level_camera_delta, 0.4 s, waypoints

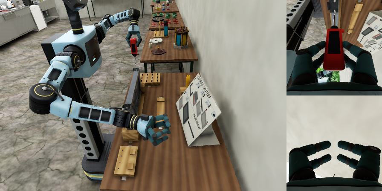R 68 504 444, 90 0 -43, 43 0 90, 13, tips 19 -15 109, 19 15 109, -19 15 109, -19 -15 109. L -102 441 1245, -8 84 -53, 99 1 -13, 36, tips 19 26 130, 19 -26 131, -19 -26 131, -19 26 131. Base. Camera 892, -4 59 81, 100 8 0

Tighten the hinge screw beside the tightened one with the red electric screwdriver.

R499500500500500500499t500500500i500500500m500500500r500500500 L499501498499501500485t499479493i501534484m501533485r500467485 B500500500
